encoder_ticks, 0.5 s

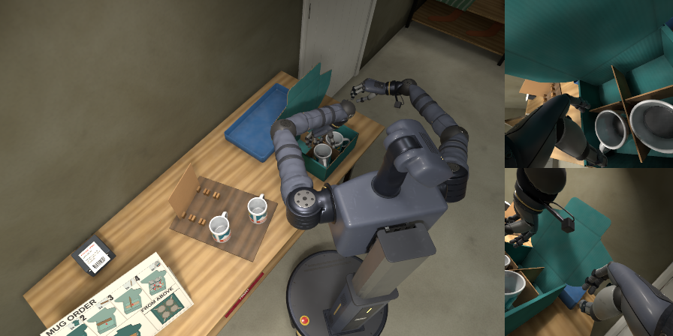R joints 58 39 -55 58 131 -54 -79, 683 -192 216, 26 51 -82, 36 74 57, 17, tips 15 31 125, 24 63 125, 6 63 125, -10 40 66, -21 39 60. L joints 84 2 -102 73 78 -106 130, 507 13 149, -31 -3 -95, -43 -89 17, 90, tips 15 6 125, 24 -100 126, 6 -100 126, -10 -40 63, -21 -39 59. Torso joints 763. Base. Camera -395 408 1451, 54 -5 -84, -17 -98 -6
2713,2495,1422,2710,3544,1439,1153,17,15,31,125,24,63,125,6,63,125,-10,40,66,-21,39,60,3006,2068,892,2881,2933,842,3525,90,15,6,125,24,-100,126,6,-100,126,-10,-40,63,-21,-39,59,763,0,0,2048

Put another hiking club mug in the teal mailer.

2716,2497,1421,2714,3542,1440,1158,17,15,30,125,24,63,125,6,63,125,-10,40,65,-21,40,60,3043,2177,896,3039,2901,934,3338,90,15,6,125,24,-100,126,6,-100,126,-10,-40,66,-21,-39,59,760,0,0,2048
